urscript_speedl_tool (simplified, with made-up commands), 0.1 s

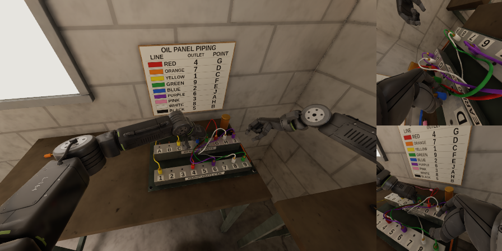R 247 392 374, -61 75 -24, -24 11 96, 17, tips 12 19 104, 13 60 105, 6 37 62, -8 34 55, -18 33 50. L 42 492 436, -9 96 26, -94 0 -35, 0, tips 4 -33 102, 14 -52 105, 6 -38 52, -8 -36 46, -18 -35 42. Base. Head 0 42. Camera 570, 0 67 74, 100 0 0

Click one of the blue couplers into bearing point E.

right: speedl(in_tool([-0.001, 0.004, 0.001, 0.00, 0.00, 0.00]), a=5)
right: rq_move(201)
right: set_thumb([0.000, 0.000, 0.000])
right: set_index([0.000, 0.000, 0.000])
right: set_middle([0.000, 0.000, 0.000])
right: set_ring([0.000, 0.000, 0.000])
right: set_little([0.000, 0.000, 0.000])
left: speedl(in_tool([-0.008, -0.014, -0.039, 0.00, 0.00, 0.00]), a=5)
left: rq_move(255)
left: set_thumb([0.000, 0.000, 0.000])
left: set_index([0.000, 0.000, 0.000])
left: set_middle([0.000, 0.000, 0.000])
left: set_ring([0.000, 0.000, 0.000])
left: set_little([0.000, 0.000, 0.000])
set_base([0.000, 0.000, 0.00])
set_head([0.00, 0.00])
